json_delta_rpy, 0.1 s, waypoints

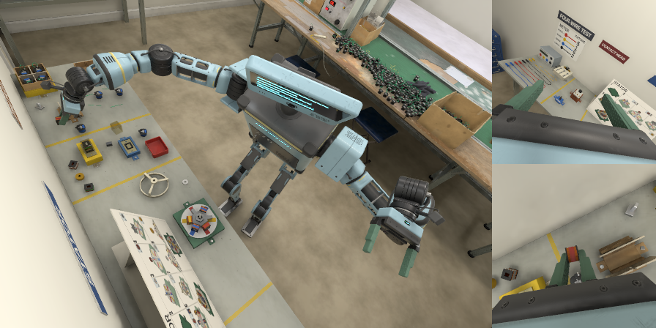R 616 -689 72, 44 -24 -86, -47 -88 0, 20. L 427 477 388, 93 17 -32, 25 -94 22, 110. Base. Camera 878 191 968, -57 -20 -79, -59 77 23

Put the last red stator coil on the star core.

{"right": {"position": {"x": -6.0, "y": 15.1, "z": 9.8}, "rotation": {"roll": -0.1, "pitch": 0.4, "yaw": 2.2}, "grip": 0.00}, "left": {"position": {"x": -0.3, "y": 0.2, "z": 0.0}}, "base": {"forward": 0.0, "left": 0.7, "turn_left": 0.0}}
